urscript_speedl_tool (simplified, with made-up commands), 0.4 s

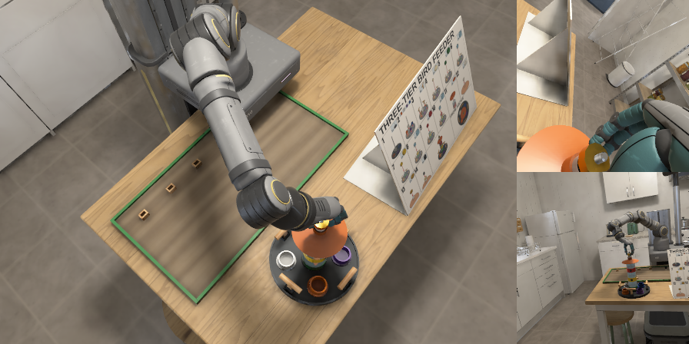R 72 733 279, 0 100 0, 97 0 25, 24, tips 12 20 105, 20 57 106, 5 57 106. Base. Camera 1001, -6 88 47, 100 7 0

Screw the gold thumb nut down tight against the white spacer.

speedl(in_tool([-0.001, 0.001, 0.001, 0.00, 0.00, 0.50]), a=5)
rq_move(229)
set_thumb([0.004, 0.025, -0.003])
set_index([0.001, -0.015, -0.001])
set_middle([0.000, -0.014, -0.003])
set_base([0.000, 0.000, 0.000])
